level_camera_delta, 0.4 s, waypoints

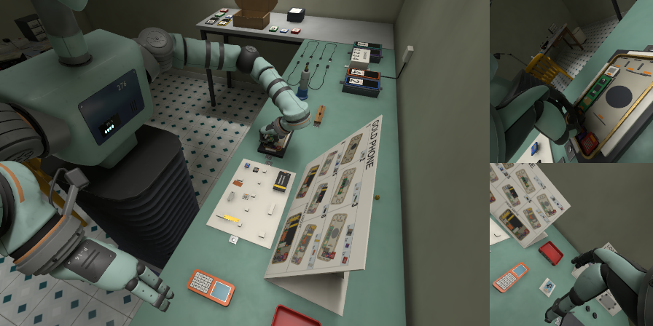R -163 362 99, 0 100 0, 93 0 -38, 81, tips 13 -10 103, 18 89 104, 3 90 105. L 74 613 653, 0 100 0, 88 0 -48, 0, tips 14 -33 90, 17 -42 91, 5 -37 58. Base. Camera 629, -2 74 68, 100 2 0

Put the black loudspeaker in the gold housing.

R498499501500500500500 L498497500500500500501t500498499i499502499m500500500 B500500500
